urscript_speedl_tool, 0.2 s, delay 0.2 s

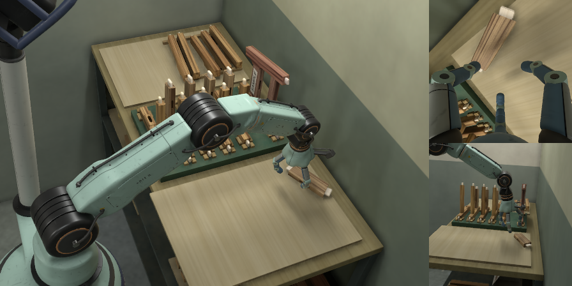R 334 1218 1065, 13 98 17, -62 21 -76, 81, tips 0 -48 147, 42 24 147, -42 24 146. Base. Camera 1315, 5 72 69, 100 -7 0

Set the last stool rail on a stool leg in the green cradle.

speedl(in_tool([0.042, -0.044, 0.061, 0.03, 0.10, 0.04]), a=5)
rq_move(109)
set_thumb([0.000, 0.000, 0.000])
set_index([0.000, 0.000, 0.000])
set_middle([0.000, 0.000, 0.000])
set_base([0.000, 0.000, 0.00])
